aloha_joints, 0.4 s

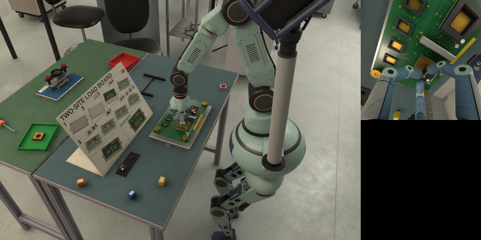R joints -4 10 135 0 28 -166, 309 28 63, -2 1 -100, -99 17 2, 18, tips 0 -6 132, 20 10 133, -21 10 133. Torso joints 275. Base. Camera 106 986 987, 15 -71 -68, -98 -21 1
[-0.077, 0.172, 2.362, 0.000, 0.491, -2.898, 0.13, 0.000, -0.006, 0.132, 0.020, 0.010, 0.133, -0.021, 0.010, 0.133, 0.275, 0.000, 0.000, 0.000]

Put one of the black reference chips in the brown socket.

[-0.079, 0.197, 2.352, -0.003, 0.484, -2.893, 0.03, 0.000, -0.005, 0.131, 0.015, 0.009, 0.131, -0.016, 0.009, 0.130, 0.275, 0.000, 0.000, 0.000]
